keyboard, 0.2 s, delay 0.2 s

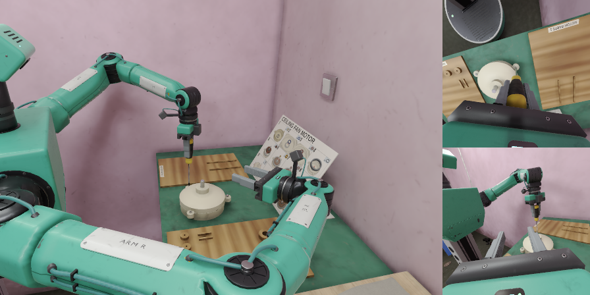R 69 388 693, -80 3 60, 60 0 80, 50. L -111 458 975, -1 100 0, 21 0 98, 29. Base. Camera 651, 1 41 91, 100 -2 0

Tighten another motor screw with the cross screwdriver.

L> a1 q23 x10
